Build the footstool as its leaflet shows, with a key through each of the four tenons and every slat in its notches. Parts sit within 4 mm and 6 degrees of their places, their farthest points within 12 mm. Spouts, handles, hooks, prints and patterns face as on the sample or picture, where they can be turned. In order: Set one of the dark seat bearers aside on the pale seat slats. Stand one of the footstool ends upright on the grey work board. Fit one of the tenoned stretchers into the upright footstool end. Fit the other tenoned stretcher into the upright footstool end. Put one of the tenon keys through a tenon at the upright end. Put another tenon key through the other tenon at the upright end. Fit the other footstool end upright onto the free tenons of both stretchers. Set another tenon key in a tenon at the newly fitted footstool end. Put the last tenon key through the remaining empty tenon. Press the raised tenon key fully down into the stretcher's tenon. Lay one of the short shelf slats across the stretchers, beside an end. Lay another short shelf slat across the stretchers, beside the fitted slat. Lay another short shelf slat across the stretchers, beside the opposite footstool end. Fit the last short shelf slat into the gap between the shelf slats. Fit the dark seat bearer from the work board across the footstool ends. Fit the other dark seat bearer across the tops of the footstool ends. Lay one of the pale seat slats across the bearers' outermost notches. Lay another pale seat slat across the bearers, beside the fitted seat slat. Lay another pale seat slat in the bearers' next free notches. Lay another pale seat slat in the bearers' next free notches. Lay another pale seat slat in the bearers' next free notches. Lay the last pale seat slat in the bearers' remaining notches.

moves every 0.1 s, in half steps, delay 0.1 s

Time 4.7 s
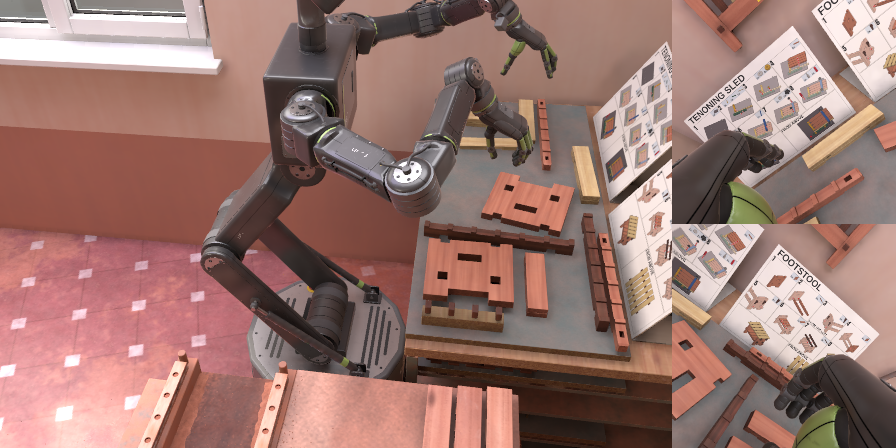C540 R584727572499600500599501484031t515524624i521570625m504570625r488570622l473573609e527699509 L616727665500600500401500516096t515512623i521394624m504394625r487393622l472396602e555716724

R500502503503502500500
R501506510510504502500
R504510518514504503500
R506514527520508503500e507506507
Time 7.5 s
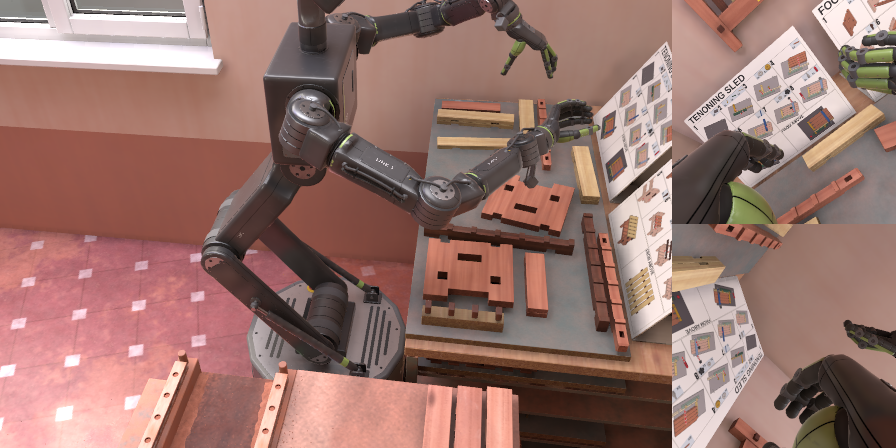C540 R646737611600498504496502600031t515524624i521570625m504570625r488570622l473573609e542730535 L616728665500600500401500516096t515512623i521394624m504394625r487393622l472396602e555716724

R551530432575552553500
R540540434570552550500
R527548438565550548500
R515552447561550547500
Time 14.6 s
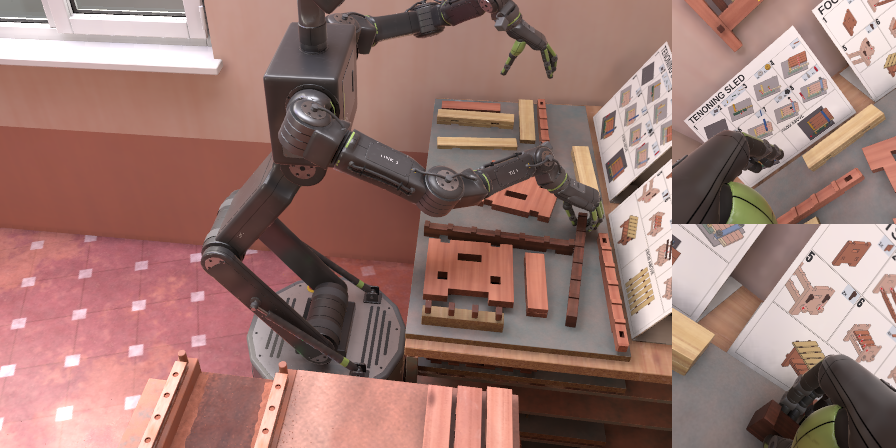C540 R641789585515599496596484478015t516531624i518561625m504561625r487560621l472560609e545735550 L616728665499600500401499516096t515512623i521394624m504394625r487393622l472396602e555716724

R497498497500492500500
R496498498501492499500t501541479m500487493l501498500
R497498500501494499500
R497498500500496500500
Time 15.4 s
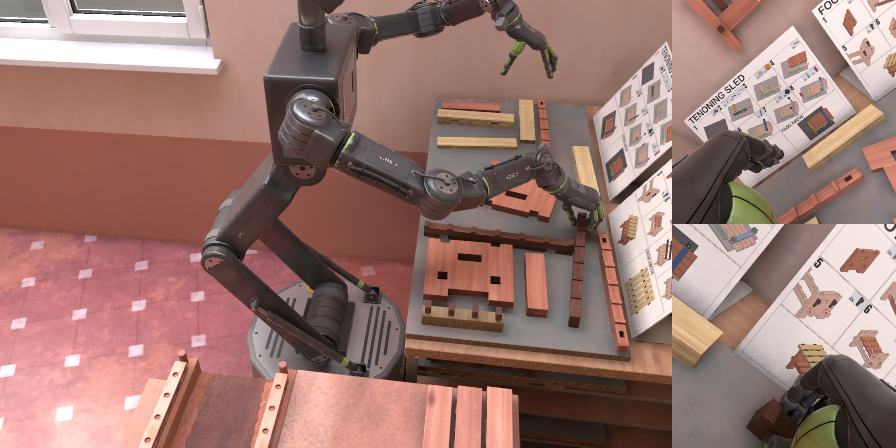C540 R641789585515599497598484486015t517531624i520562625m503560625r487559621l473557609e545735548 L616728665499600500401500516096t515512623i521394624m504394625r487393622l472396602e555716724

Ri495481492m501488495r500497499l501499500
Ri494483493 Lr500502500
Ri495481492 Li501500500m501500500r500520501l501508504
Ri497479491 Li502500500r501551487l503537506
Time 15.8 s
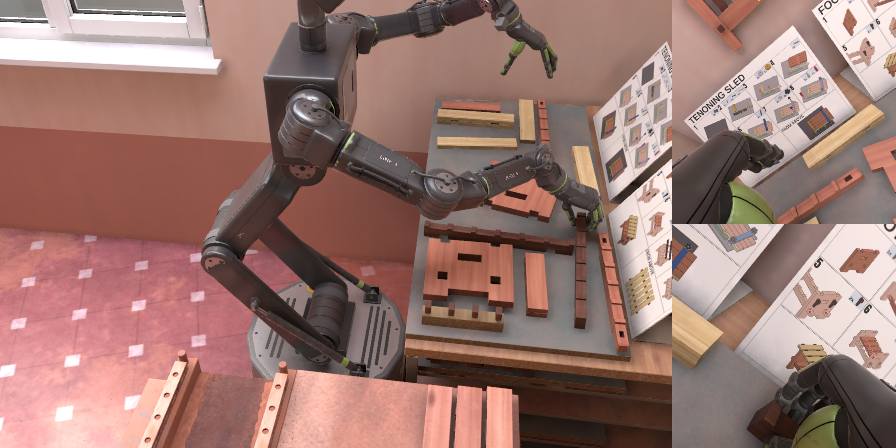C540 R641789585515599497598484486016t515530624i524562625m503560625r487559621l472558609e545735548 L616728665499600500401499516096t515512623i521394624m504394625r487394622l472396602e555716724

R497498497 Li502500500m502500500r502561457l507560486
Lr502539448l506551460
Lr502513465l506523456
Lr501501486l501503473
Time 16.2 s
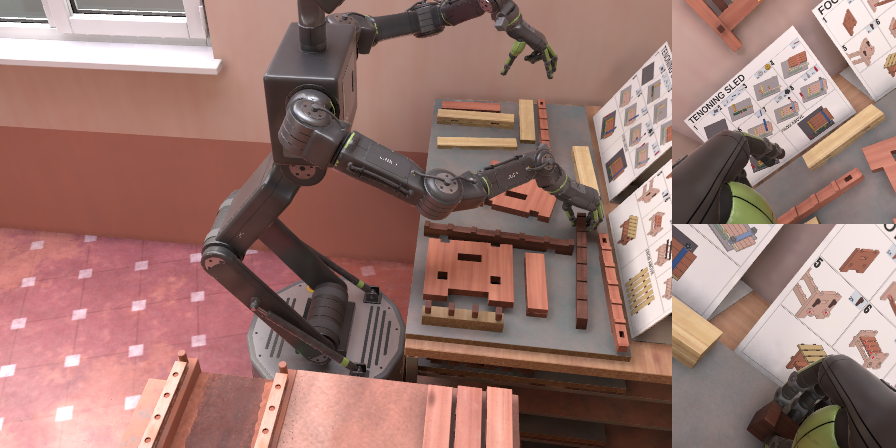C540 R641789585515599497598484486016t515530624i525562625m503560625r487559621l472558609e545735548 L616728665499600500401499516096t515512623i523395624m506394625r489459581l479458588e555716724

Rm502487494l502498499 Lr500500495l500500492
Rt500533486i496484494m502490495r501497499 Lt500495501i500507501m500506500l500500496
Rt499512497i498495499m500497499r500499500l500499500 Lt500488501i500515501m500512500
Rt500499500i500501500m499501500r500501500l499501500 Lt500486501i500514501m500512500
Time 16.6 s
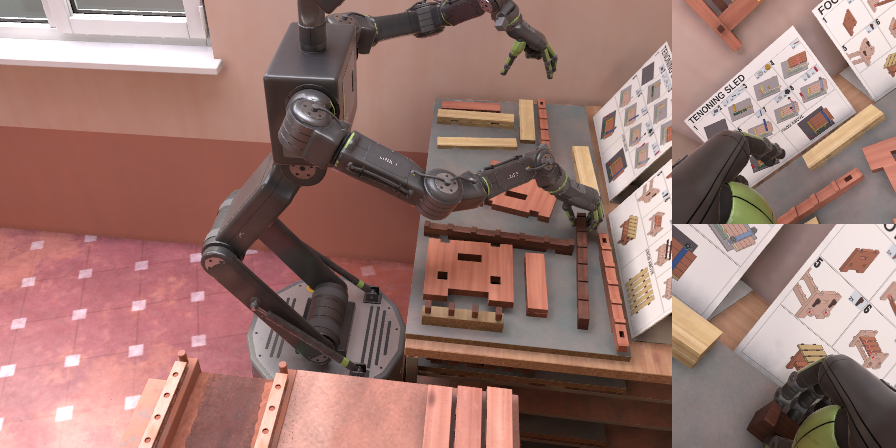C540 R641789585515599497598484486016t515530624i525562625m504560625r487559621l473558609e545735548 L616728665499600500401500516096t515511623i523397625m506396625r490460567l479461561e555716724

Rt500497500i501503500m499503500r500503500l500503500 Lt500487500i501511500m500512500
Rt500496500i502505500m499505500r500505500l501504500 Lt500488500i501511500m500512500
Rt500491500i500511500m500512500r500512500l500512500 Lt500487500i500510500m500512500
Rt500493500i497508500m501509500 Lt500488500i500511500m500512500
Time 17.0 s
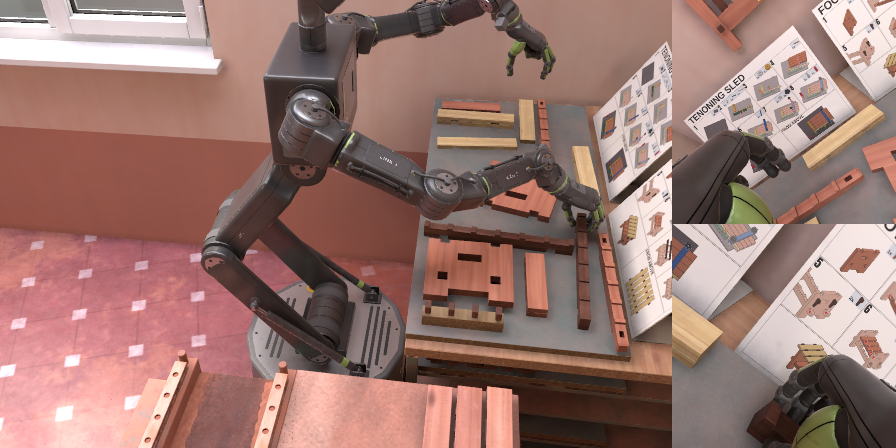C540 R641789585515599497598484486023t515526624i525565626m503564625r487563621l472561609e545735548 L616728665499600500401499516065t515493624i524415626m506412625r490460566l479461560e555716724

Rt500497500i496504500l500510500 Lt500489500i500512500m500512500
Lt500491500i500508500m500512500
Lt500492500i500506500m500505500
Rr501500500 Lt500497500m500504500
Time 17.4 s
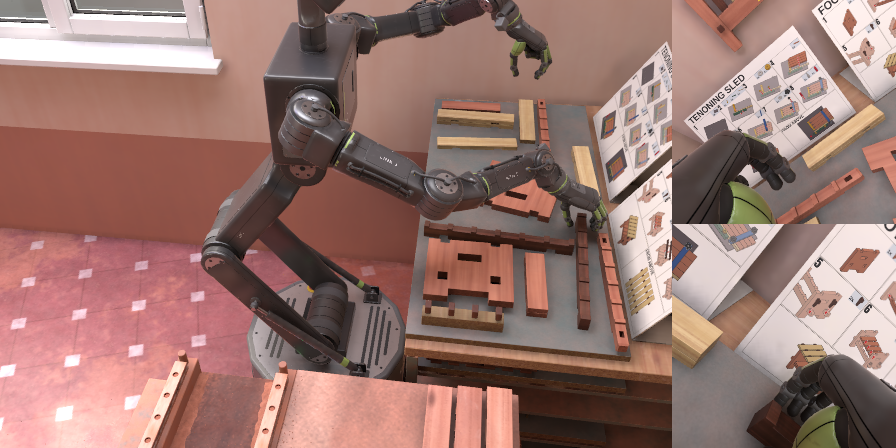C540 R641789585515599497598484486037t515520624i522573626m503572625r487573621l472574609e545735548 L616728665499600500401499516036t515479624i524429626m506428625r490460566l479461560e555716724

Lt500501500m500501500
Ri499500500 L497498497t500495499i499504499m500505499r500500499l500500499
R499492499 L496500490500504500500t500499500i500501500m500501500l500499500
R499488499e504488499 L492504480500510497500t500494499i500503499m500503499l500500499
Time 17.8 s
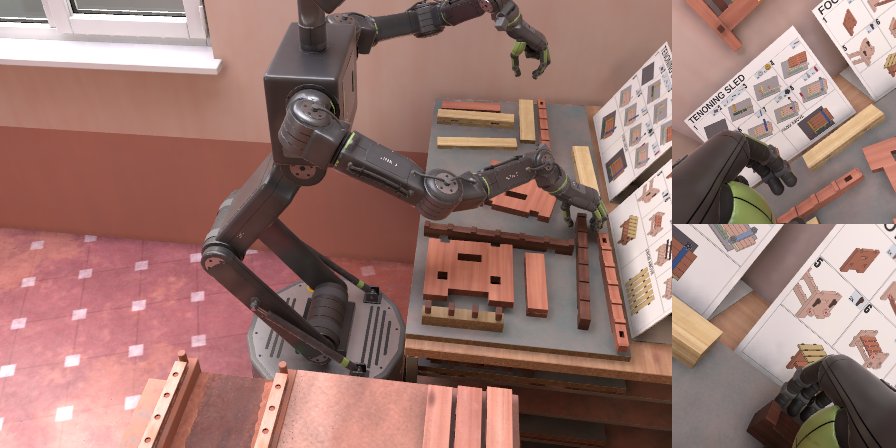C540 R641789585515599497598484486037t515521624i521573626m504572625r488573621l472575609e545735548 L616728665500600500401500516026t515474624i523434625m506433625r490460566l479461559e555716724

R496478498 L485510464500518497500t500501500i500499500m500499500l501500500
R494466497 L480516450500524497500t500501500r500500501
R490456493 L477522439499530496500
R483448485501498499500 L476524434497534494500i500499500
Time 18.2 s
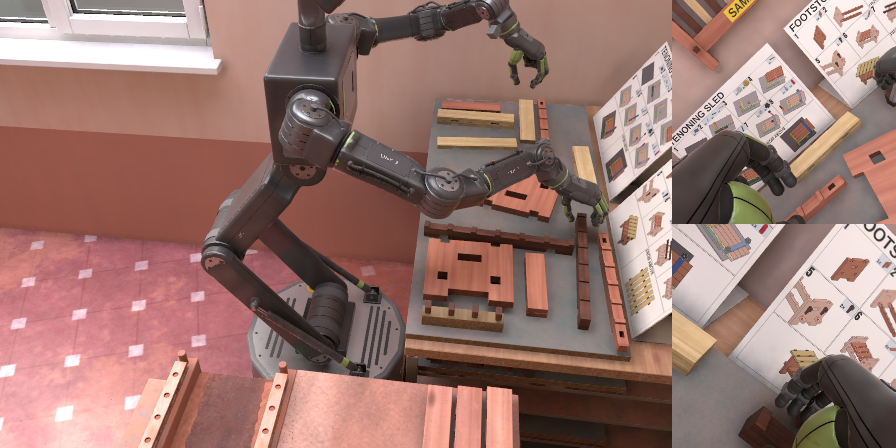C540 R641784584516599497598484486037t515521624i521573626m504572625r488573621l472575609e545733546 L613731657502600500405501530026t515474624i523433625m506433625r490460566l479461559e555718723

R468446470500494497500 L473526432497536494500
R451446455500492494500 L475528430497536494500
R435450441500490494500 L475530430496536496500
R426456432500488494500e440488400 L475530430496536496500
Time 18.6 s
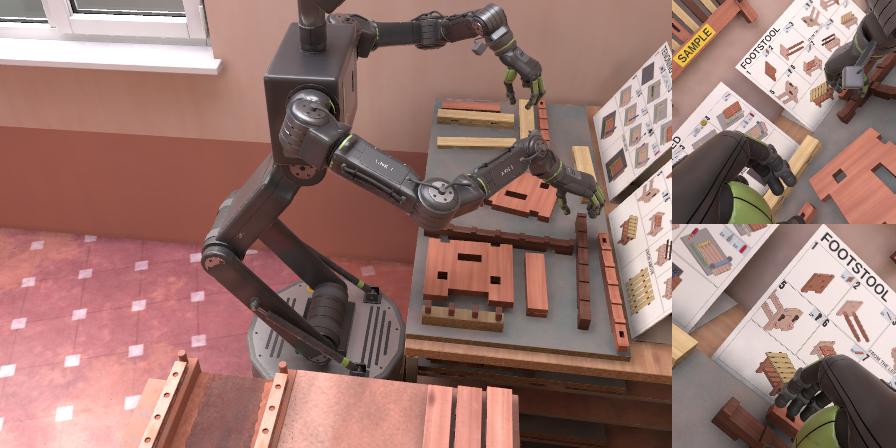C540 R633773577519598498598481490037t515521624i521573626m504572625r488573621l472575609e541730534 L609737642505600497417506555026t515474624i523432625m506433625r490460566l479461559e557723719

R422462428500488492500e430484401 L476532432496536496500
R420464428500488492500e421482406 L477532433496536496500
R420470428502486493500e411482413 L476534434496536496500
R420474428502486493500e405478422 L476536434494534497500
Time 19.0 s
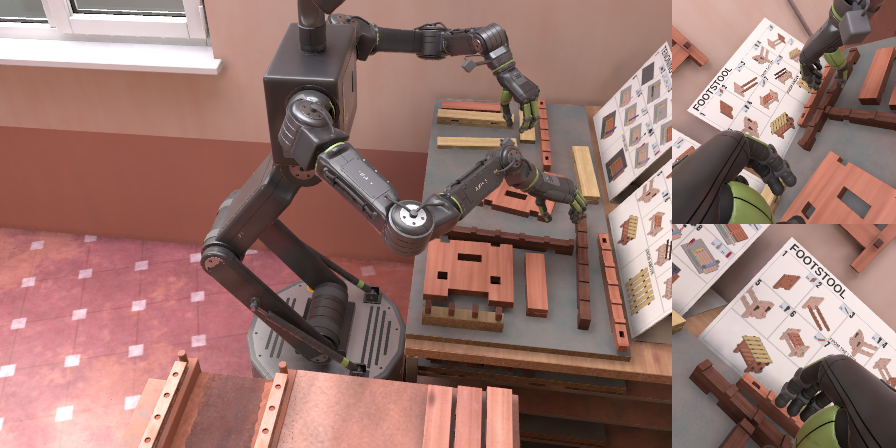C540 R617764562525597500597475499037t515521624i521573626m504572625r488573621l472575609e526727512 L604745626507600493435510575027t515474624i523432625m506433625r490460566l479461559e558729714

R418480426500488492500e398474429 L476538434494534497500
R418484426500488492500 L476538434494536497500
R425490433500488494500 L477538436494536497500
R436492442502488496500 L479540434494536497500
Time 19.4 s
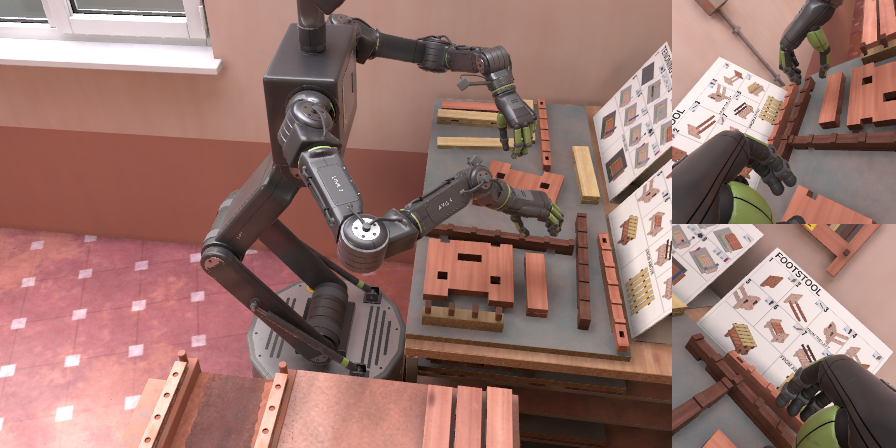C540 R600760546531595503595468508037t515521624i521573626m504572625r488573621l472575609e503722496 L599754611506599487458514590027t515474624i523432625m506433625r490460566l479461559e560735706

R454496458502492496500 L479542434493536498500
R471498475500496497500 L477544436493534498500
R486500491 L479544437493534498500
L480544436494536500500
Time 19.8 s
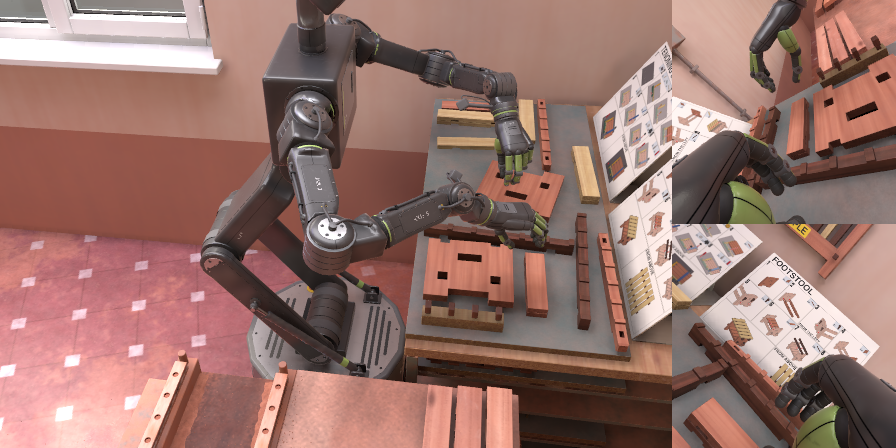C540 R591760537534594505593466513037t515521624i521573626m504572625r488573621l472575609e488716491 L595764596503598482483518597027t515474624i523432625m506433625r490460566l479461559e561740696

L480546436494536500500
R499496501 L479546437493534498500
L480544442493532498500
L481538449496528498500
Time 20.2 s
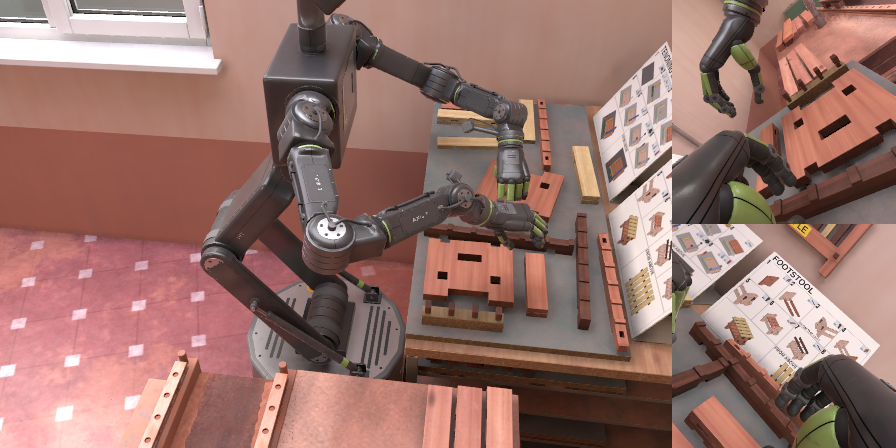C540 R591760537533594505593466513037t515521624i521573626m504572625r488573621l472575609e488716491 L590774582497597478509522597027t515474624i523432625m506433625r490460566l479461559e561744682

L485528464497520500500
L492516480497512500500
L496506493
L497498500499502499500
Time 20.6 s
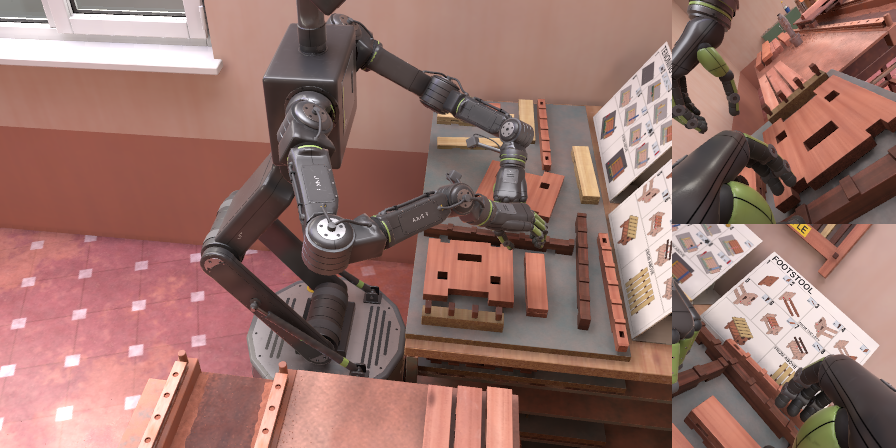C540 R591760537533594505593466513037t515521624i521573626m504572625r488573621l472575609e488716491 L588780574494597476522524594027t515474624i523432625m506433625r490460566l479461559e560746672

hold
hold
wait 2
R498498504
R500500506 L498496504
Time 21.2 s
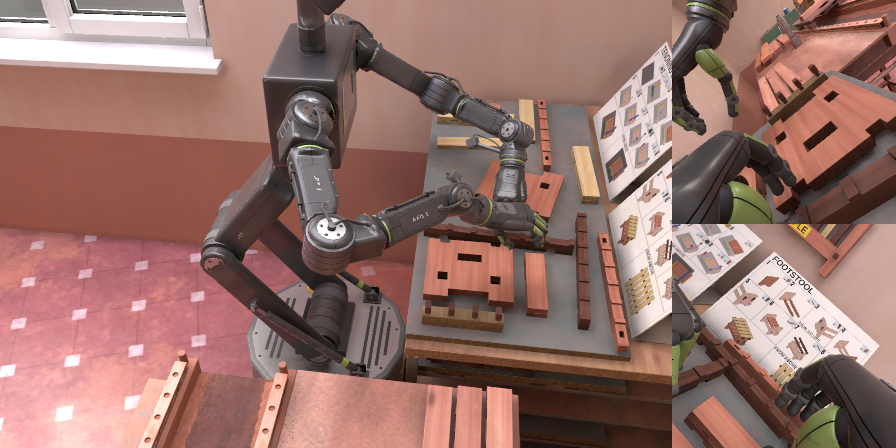C540 R591760537533594505593466513037t515521624i521573626m504572625r488573621l472575609e488716491 L588780574494597476523525594027t515474624i523432625m506433625r490460566l479461559e560746671

hold
hold
hold
L500504503
L501512504
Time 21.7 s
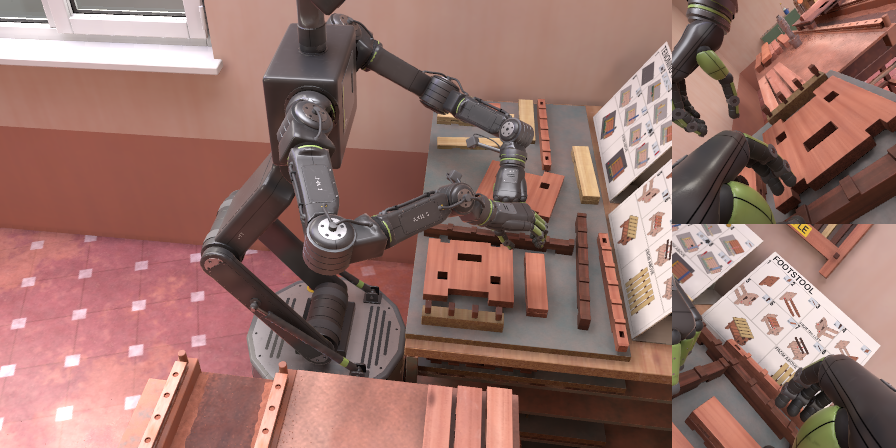C540 R591760538533594505593466513037t515521624i521573626m504572625r488573621l472575609e488716491 L588780574494597476523525594027t515474624i523432625m506433625r490460566l479461559e560746671

L501522504501500501500
L501528504
L500528503
L500524503
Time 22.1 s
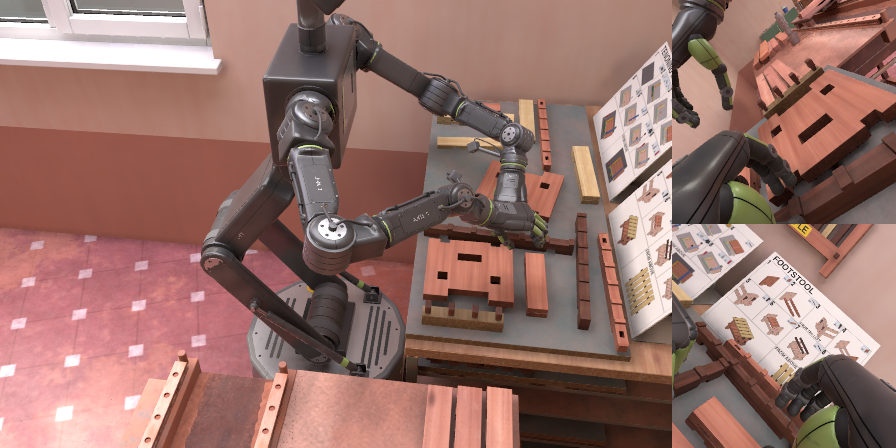C540 R591760538533594505593466513037t515521624i521573626m504572625r488573621l472575609e488716491 L588785575494597477523524594027t515474624i523432625m506433625r490460566l479461559e559747671

L499516501
L499508501
hold
hold
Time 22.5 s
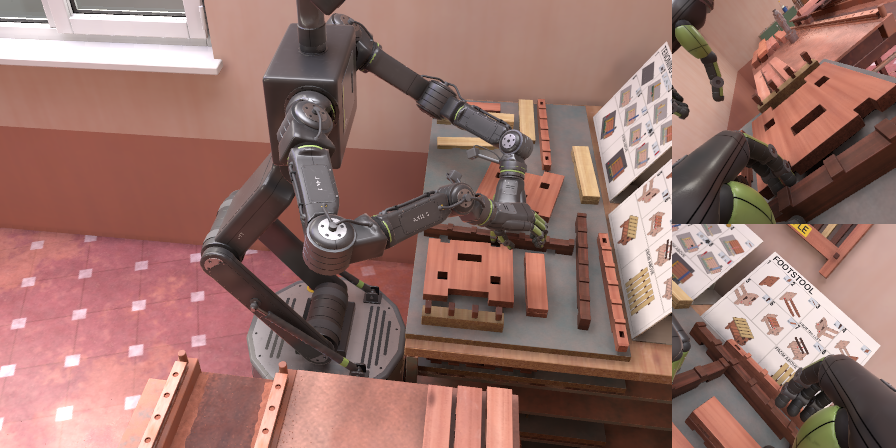C540 R591760538533594505593466513037t515521624i521573626m504572625r488573621l472575609e488716491 L588789575494597477523524594027t515474624i523432625m506433625r490460566l479461559e558749670

hold
Lt500496500i500504500m500504500
hold
Lt500496500i500504500m500504500
Lt500501500i500504500m500499500
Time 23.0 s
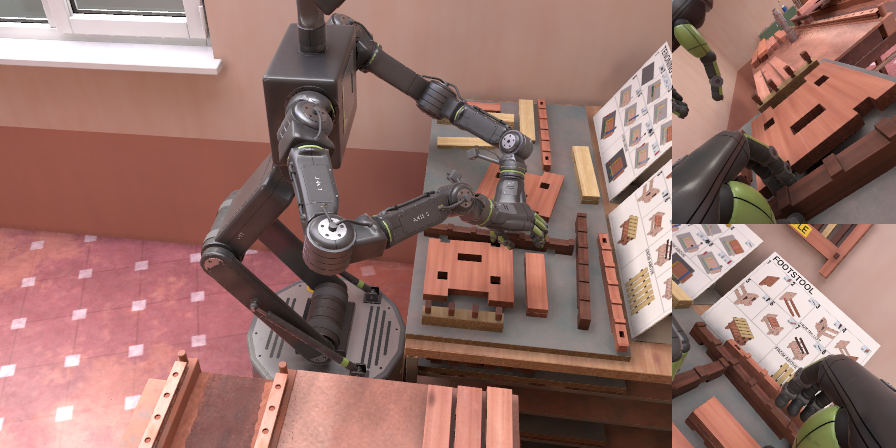C540 R591760538533594505593466513037t515521624i521573626m504572625r488573621l472575609e488716491 L588789575494597477523524594021t515472624i524436625m506436625r490460566l479461559e558749670

Lt500498500i500501500m500501500r500500499
Lt501490498i499503499m500504499r500499498l500500498
Lt501483495i499506497m500507497r500500497
Lt501484495i499508498m500508497r500500497l501500497
Lt501484495i499509498m500509497r500500497
L497492503r500500497l501500498
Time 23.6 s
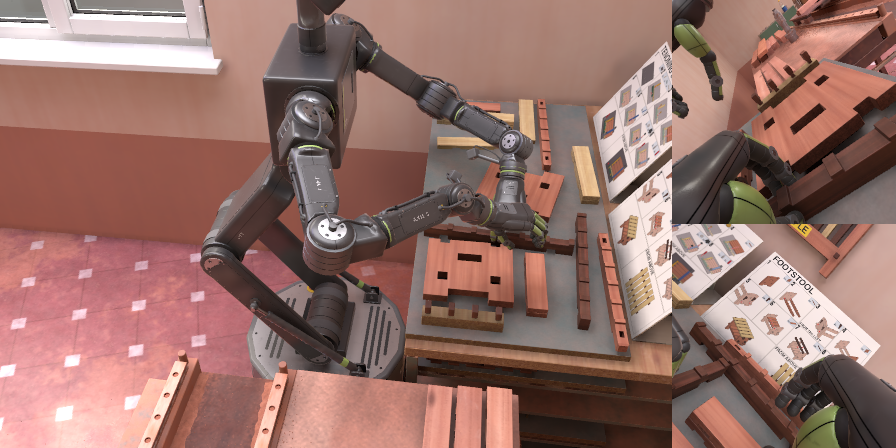C540 R591760538533594505593466513037t515521624i521573626m504572625r488573621l472575609e488716491 L588789575494597477523524594018t515469624i524437625m506436625r490460563l479461557e558749670

L497484503r500500497l500500498
L500472503r500500497l500500498
L503458506499498499500e514478509
L507444507500494500500r500499497l500499498e517474515
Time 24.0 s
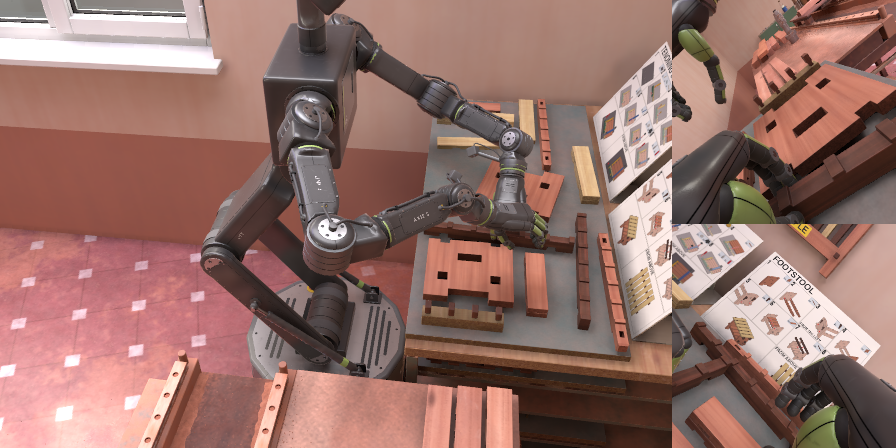C540 R591760538533594505593466513037t515521624i521573626m504572625r488573621l472575609e488716491 L588786575494597477523524594018t515470624i524437625m507437625r490460560l479461554e558748670

L517442515500486500500
L526448525500478500500
L539458532500472500500r499499499l500499499
L546472536500468500500
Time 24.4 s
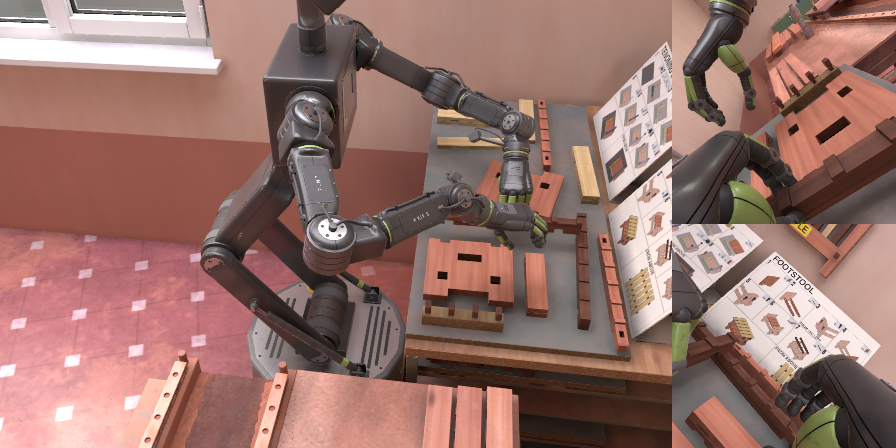C540 R591760538533594505593466513037t515521624i521573626m504572625r488573621l472575609e488716491 L592775578497597477513524596018t515470624i524437625m507437625r490459557l479460552e561744675

L547484538500464500500
L547490538499462499500t502484495r500498499l500499499
L547496538499462499500
L549498539500464500500
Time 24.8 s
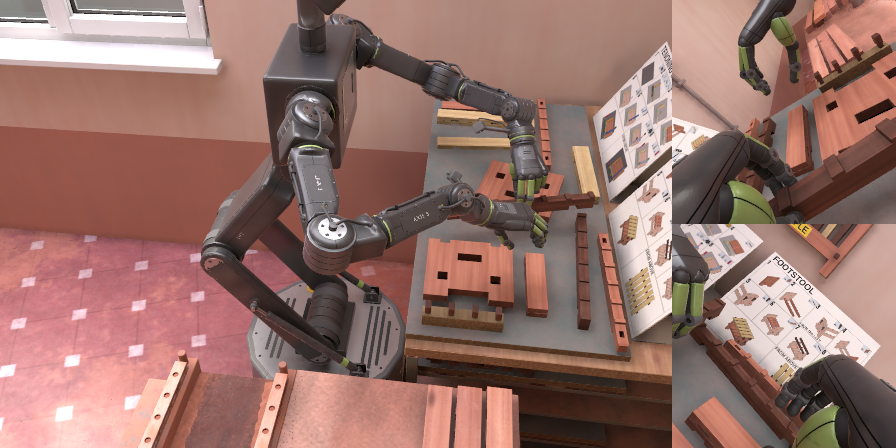C540 R591760538533594505593466513037t515521624i521573626m504572625r488573621l472575609e488716491 L603771586503597476487524596018t515470624i524437625m507437625r490458556l478459551e562742683

L549496539500464500500
L547496538500464500500
L549498536499462499500
L549498536500462497500
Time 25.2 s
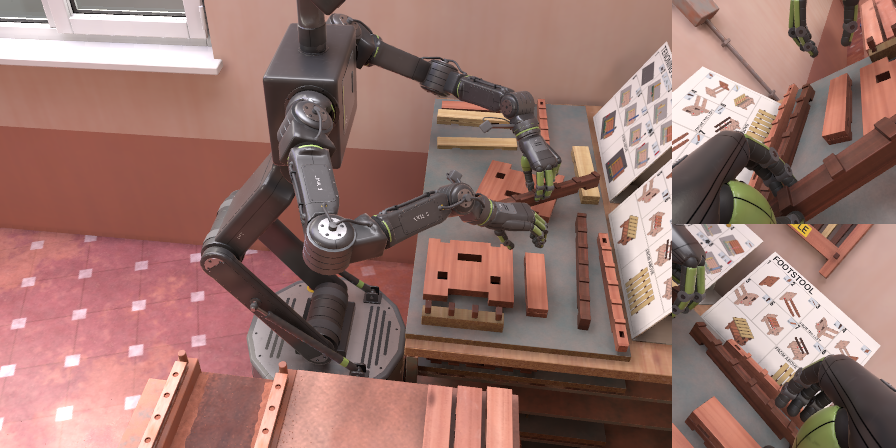C540 R591760538533594505593466513037t515521624i521573626m504572625r488573621l472575609e488716491 L615772594509597478461524589018t516470624i524437625m507437625r490457556l478458551e561742688

L549498539501464499500
L549498539500464500500
L550498538500462500500
L549498536500462500500
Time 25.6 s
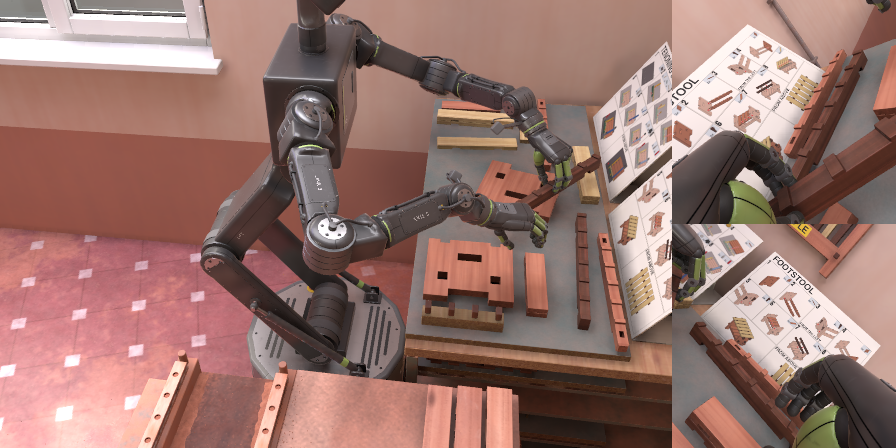C540 R591760538533594505593466513037t515521624i521573626m504572625r488573621l472575609e488716491 L626772602516597482438524575018t516470624i524437625m507437625r490457556l478458551e560743690

L549498536500464500500
L549498536500464497500
L550498538500462497500
L549498536500462500500e507490482
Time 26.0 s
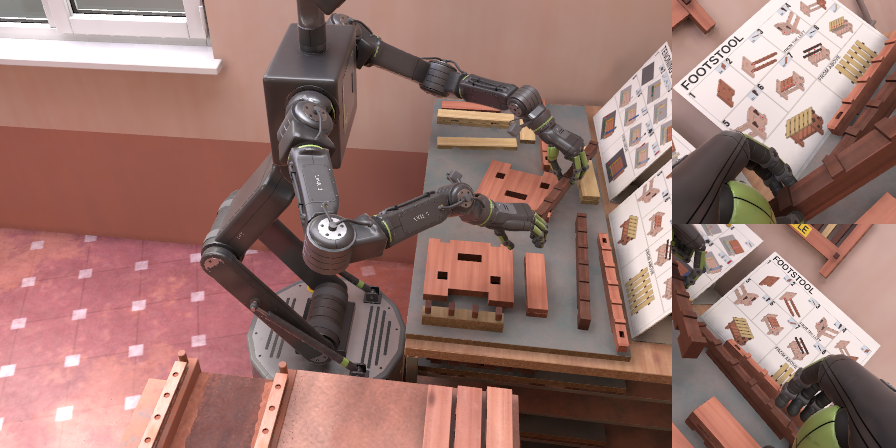C540 R591760538533594505593466513037t515521624i521573626m504572625r488573621l472575609e488716491 L638772610521597487420524555018t516470624i524437625m507437625r490457556l478458551e560743688

L549498536500464500500
L549498536501464499500
L545506535500466497500
L540512531499470499500
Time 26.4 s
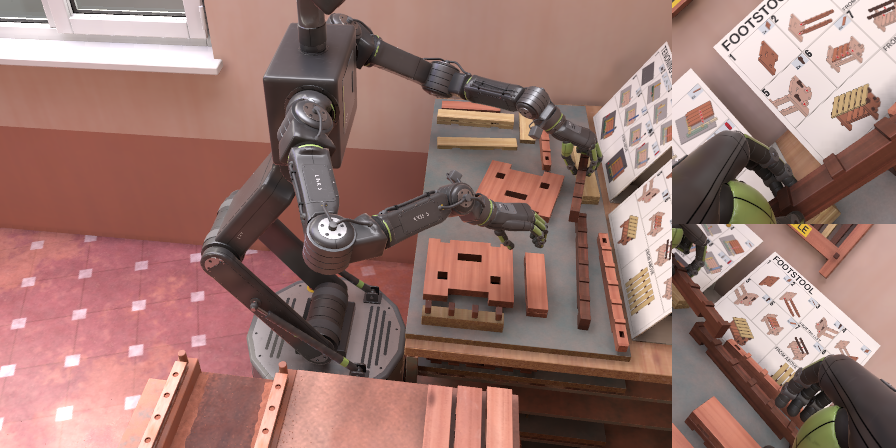C540 R591760538533594505593466513037t515521624i521573626m504572625r488573621l472575609e488716491 L649773618523597493408524530018t516470624i524437625m507437625r490457556l478458551e562742684

R497496503 L529518525500476500500
L518516516501486499500
L508510509501492499500
L501502504
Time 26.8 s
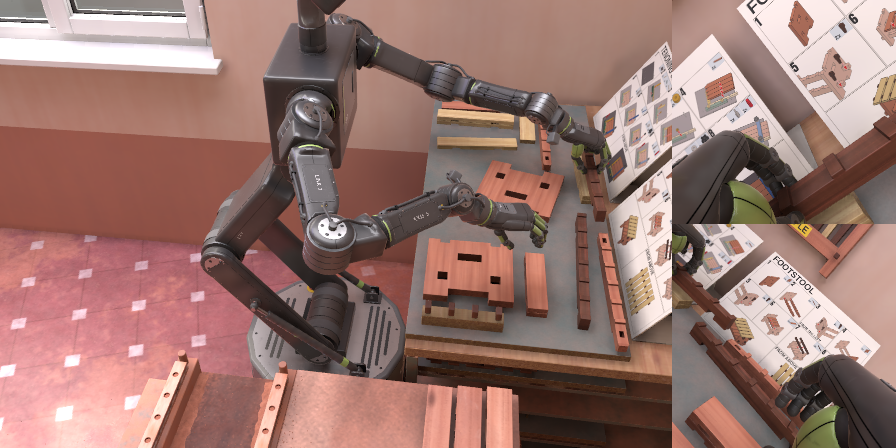C540 R591760538533594505593466513037t515521624i521573626m504572625r488573621l472575609e488716491 L656777623525597498404525514018t516470624i524437625m507437625r490457556l478458551e563741679

hold
hold
L498498504
L500500508499502501500
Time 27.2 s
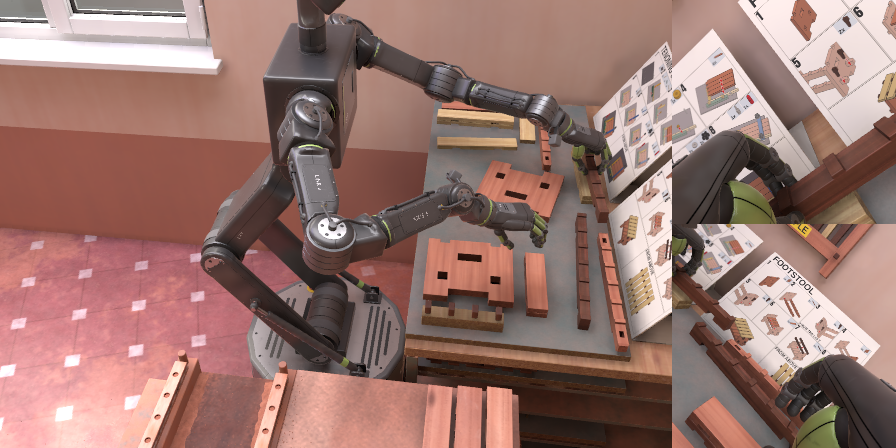C540 R591760538533594505593466513037t515521624i521573626m504572625r488573621l472575609e488716491 L656777623525597498404525512018t516470624i524437625m507437625r490457556l478458551e562741678

L500504514498502504500
L500506517498502504500
L500508517498502504500
L500508514498502504500
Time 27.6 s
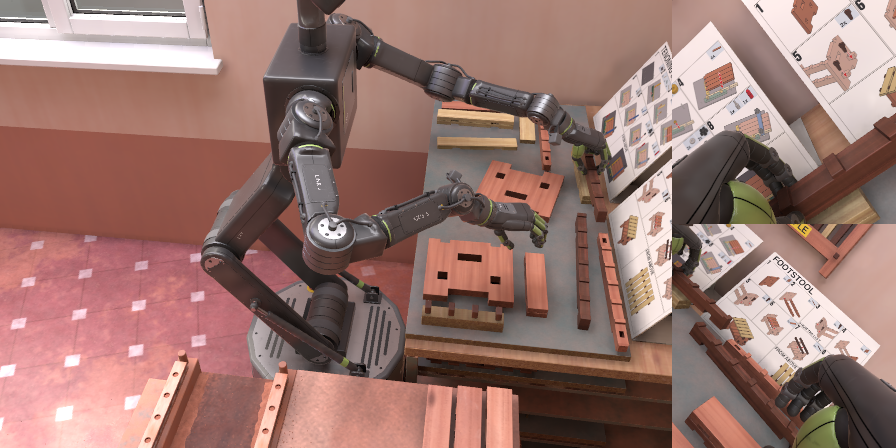C540 R591760538533594505593466513037t515521624i521573626m504572625r488573621l472575609e488716491 L657779625523597497404523513018t516470624i524437625m507437625r490457556l478458551e562741679

L498506510
L498506507499500501500
L498504504
L497502503
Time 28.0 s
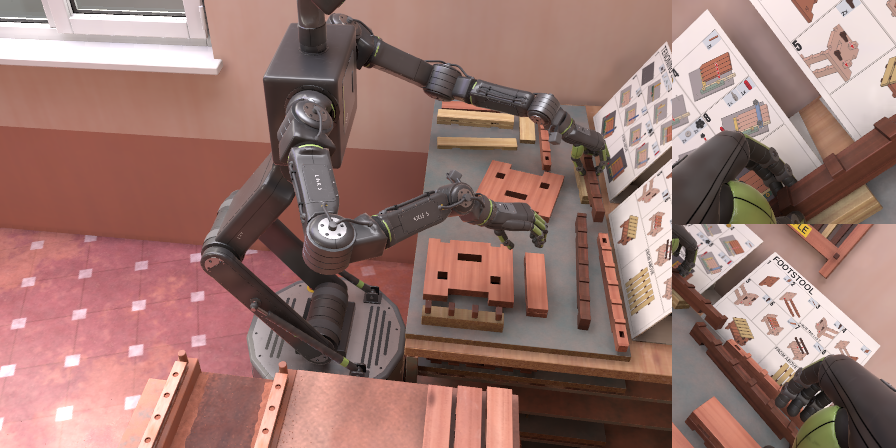C540 R591760538533594505593466513037t515521624i521573626m504572625r488573621l472575609e488716491 L657781627520598496403521514018t516470624i524437625m507437625r490457556l478458551e562742680

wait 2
Lt500484495m499507497
hold
Lt500488496i499506498m499505498
Lt500496499i500502499m500502499
Lt501501500i500499500m501499500
Lt501503500i500497500m501497500
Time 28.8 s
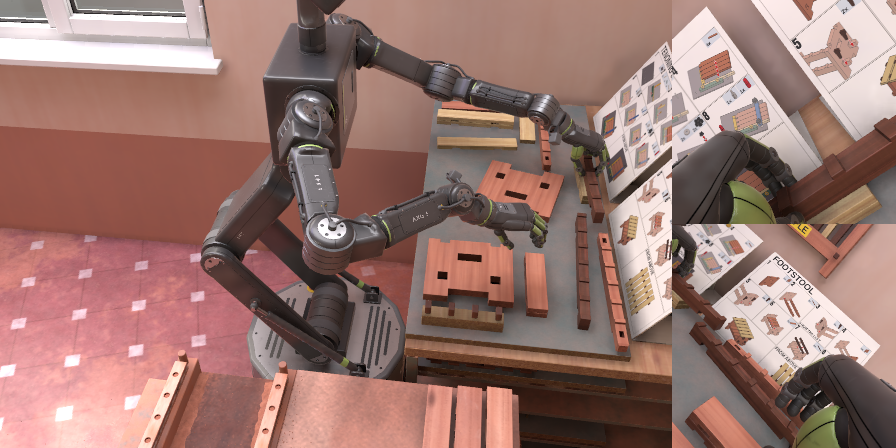C540 R591760538533594505593466513037t515521624i521573626m504572625r488573621l472575609e488716491 L657782628520598496403521514019t515471624i524437625m506437625r490457556l478458551e562742680

L499500501t500505500i500495500m500495500
Lt500508500i500492500m500492500r500502504l500502504
Lt499505500i500494500r500501503l500501503
Lm500497500r500502507l501502505
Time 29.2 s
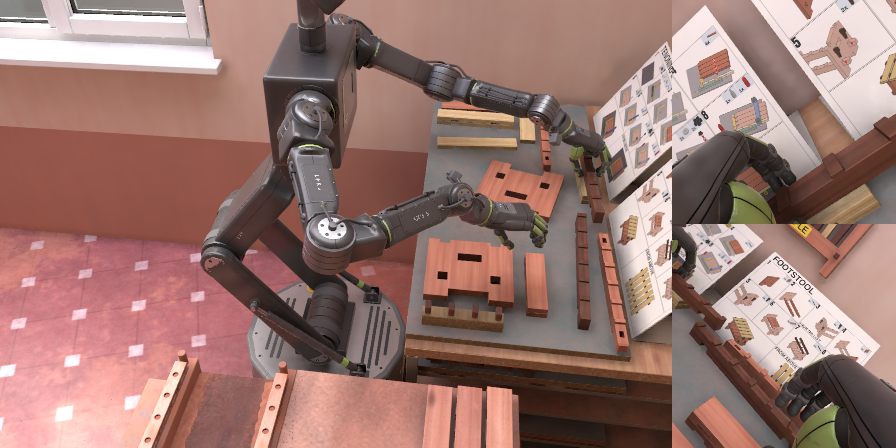C540 R591760538533594505593466513037t515521624i521573626m504572625r488573621l472575609e488716491 L657782627520598496403520514033t516477624i524430625m507430625r490458558l478459553e562742680

Lr500501505l501500503
L498494504r500500504l500500503
L498490504r500500502l500500502
L499482501r500500502
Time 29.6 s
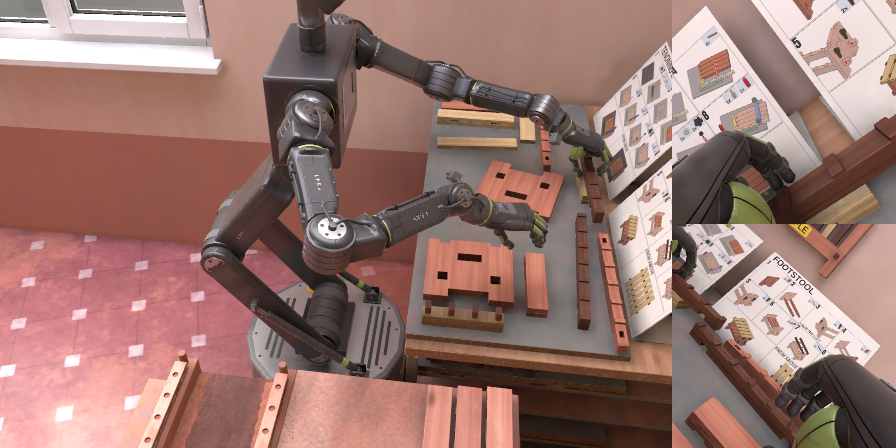C540 R591760538533594505593466513037t515521624i521573626m504572625r488573621l472575609e488716491 L657782628520598496403521514036t515479624i524428625m507428625r490459564l478460557e562742680

L499476501l500500501
L499472501l501500501
L497472503
L497476503
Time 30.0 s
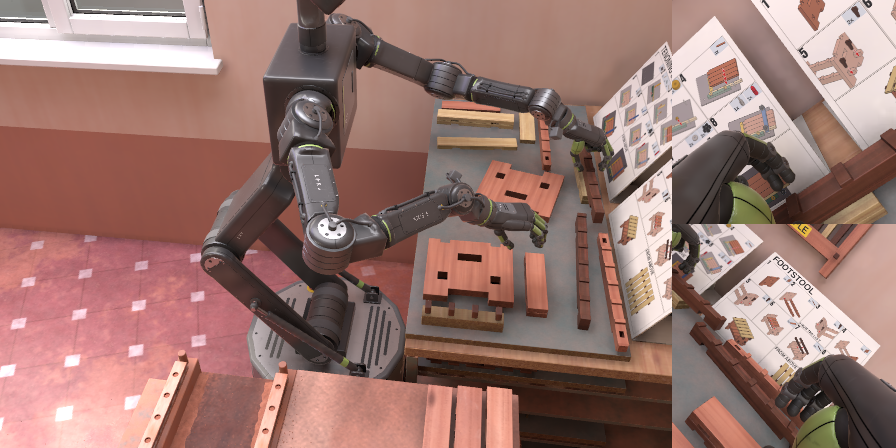C540 R591760538533594505593466513037t515521624i521573626m504572625r488573621l472575609e488716491 L657777627520598496403521514036t515479624i524428625m507428625r490459566l479460559e563741681

L499482501l500501501
L499490501
hold
hold
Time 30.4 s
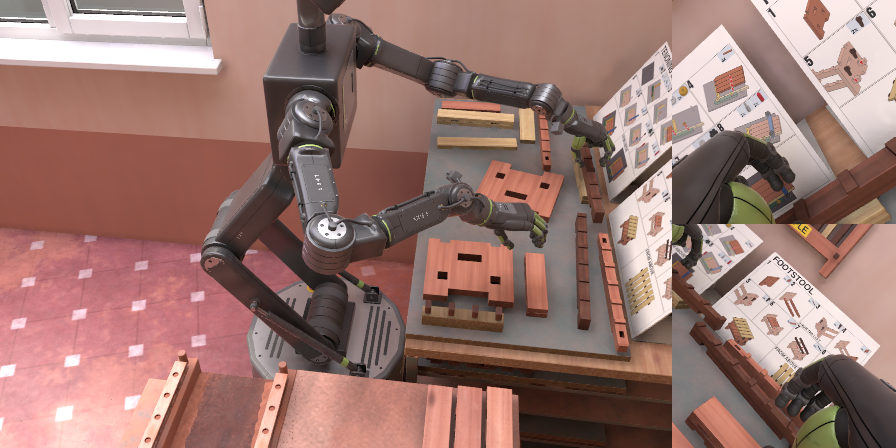C540 R591760538533594505593466513037t515521624i521573626m504572625r488573621l472575609e488716491 L657774627520598496403521514036t515479624i524428625m507428625r490459566l479461560e563739681

Lt500501500i500498500
Lt500508502i500490502m499495501r500500504l501500501
Lt500519502i499478502m499483502r499499526l501502514
Lt500527499i498476500m498474501r496473551l499490538
Lt500524497i498479497m498474499r496445548l494458545
Li498488497m498483498r499443525l493438526
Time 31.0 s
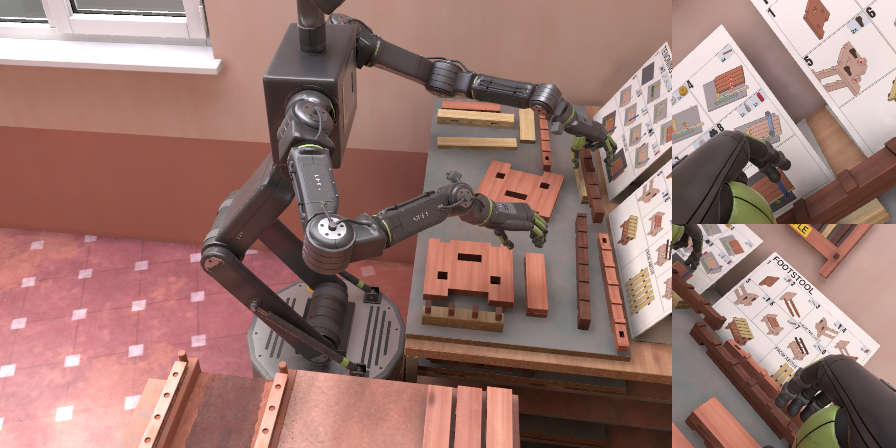C540 R591760538533594505593466513037t515521624i521573626m504572625r488573621l472575609e488716491 L657774628520598496403521514074t515497626i523406627m506411627r489456597l480463579e563739681

Lr501467505l494449503
Lr501484498l498474493
Lm500499500r500491499
L497496503500498500500l500497498
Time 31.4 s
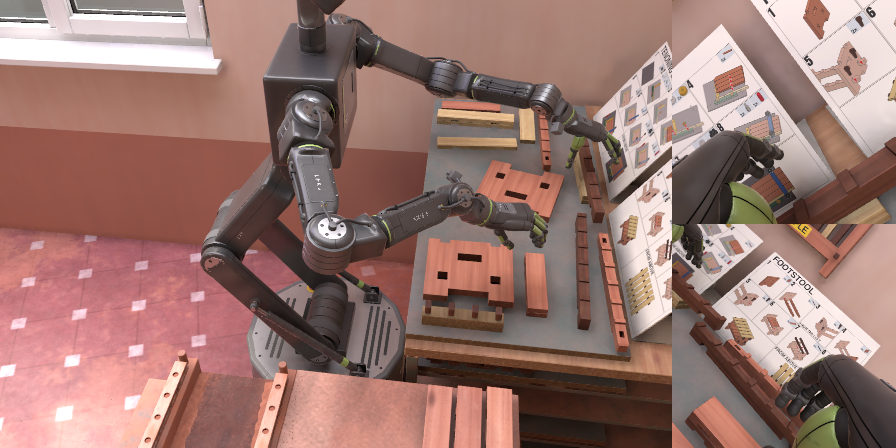C540 R591760538533594505593466513037t515521624i521573626m504572625r488573621l472575609e488716491 L657774628520598496403521514096t515512623i521394624m504394625r488399623l472399604e563739681

L496494504501494501500
L490492507500486503500
L484490510500478503500
L480490511500472503500
